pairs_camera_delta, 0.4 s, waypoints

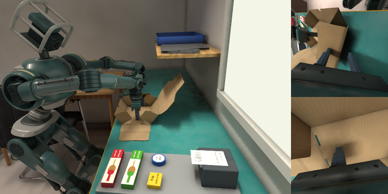R -45 118 1148, 5 91 42, 3 -42 91, 0. L -40 -16 1343, 0 91 -40, 5 40 91, 55. Base. Camera 539, -4 -93 -36

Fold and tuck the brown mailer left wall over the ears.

R: position x=+0 y=+8 z=+4 rotation rx=+0.4 ry=-0.1 rz=+0.1 | L: position x=-2 y=+11 z=-48 rotation rx=+8.4 ry=+0.2 rz=-0.2 grip=-3 | base forward=+0 left=+0 turn_left=+0.0
